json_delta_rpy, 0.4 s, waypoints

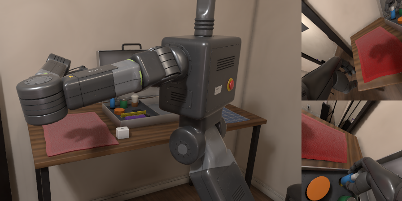R 639 -210 95, 0 0 -100, 83 56 0, 22, tips 15 27 125, 23 62 125, 6 66 126, -10 42 56, -22 42 51. L 437 300 192, 0 -1 -100, -98 21 0, 18, tips 15 -30 124, 23 -63 125, 6 -64 125, -10 -40 66, -21 -39 60. Base. Camera -433 856 560, 57 -76 -30, -79 -61 4

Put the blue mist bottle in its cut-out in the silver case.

{"right": {"position": {"x": -1.9, "y": 0.8, "z": -9.2}, "rotation": {"roll": 0.4, "pitch": -0.2, "yaw": 0.0}, "grip": 0.07, "thumb": {"thumb_x": 0.5, "thumb_y": 14.3, "thumb_z": -3.5}, "index": {"index_x": -0.9, "index_y": -5.6, "index_z": -1.6}, "middle": {"middle_x": -0.1, "middle_y": -8.9, "middle_z": -3.1}, "ring": {"ring_x": -0.1, "ring_y": 0.3, "ring_z": -0.1}, "little": {"little_x": 0.6, "little_y": -0.5, "little_z": 0.4}}, "left": {"position": {"x": 0.0, "y": -0.1, "z": 0.0}, "thumb": {"thumb_x": 0.4, "thumb_y": 0.3, "thumb_z": -0.5}, "index": {"index_x": 0.0, "index_y": -0.2, "index_z": 0.0}, "middle": {"middle_x": 0.0, "middle_y": -0.2, "middle_z": 0.1}, "ring": {"ring_x": 0.0, "ring_y": 0.0, "ring_z": 0.1}, "little": {"little_x": 0.2, "little_y": 0.0, "little_z": 0.1}}, "base": {"forward": -0.1, "left": -0.1, "turn_left": 0.0}}
